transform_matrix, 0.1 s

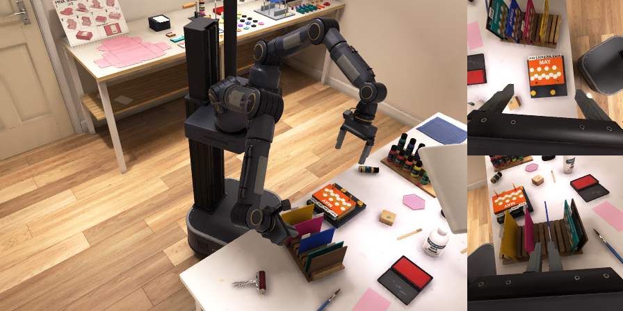R 457 -517 898, 48 57 -67, 72 -69 -6, 10. L 536 -174 997, -7 -33 -94, -80 59 -14, 110. Base. Camera 623 -1262 1826, -35 69 -64, 89 45 0
right matrix: 0.499 0.724 0.476 0.457 0.457 -0.686 0.565 -0.517 0.736 -0.065 -0.674 0.898; gripper: 0.010
left matrix: -0.599 -0.797 -0.073 0.536 -0.739 0.586 -0.332 -0.174 0.307 -0.145 -0.941 0.997; gripper: 0.110
base: 0.000 0.000 0.000

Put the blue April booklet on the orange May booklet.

right matrix: 0.463 0.758 0.460 0.460 0.532 -0.652 0.540 -0.530 0.709 -0.005 -0.705 0.893
left matrix: -0.599 -0.797 -0.073 0.536 -0.739 0.586 -0.332 -0.174 0.307 -0.145 -0.940 0.997
